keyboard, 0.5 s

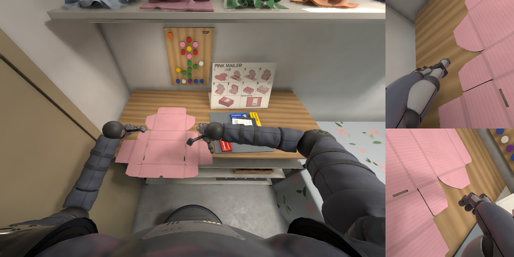R 69 600 370, 18 98 -5, -36 11 93, 96, tips 15 -36 106, 21 129 107, 4 130 108, -13 131 104, -31 125 83. L -336 600 370, -12 98 -14, 24 -11 -96, 28, tips 55 -104 75, 26 -140 101, 4 -153 102, -17 -146 97, -39 -120 89. Base. Head 0 53. Camera 1449, 0 80 61, 100 0 0

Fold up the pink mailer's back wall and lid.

R> d3 r6 w9 k3 e5 j5 thumb 0 12 10 index 0 -12 9 middle 0 -13 10 ring 0 -12 10 little 3 -10 11 L> d3 r1 s8 e8 l2 x1 thumb -2 0 0 ring 0 1 1
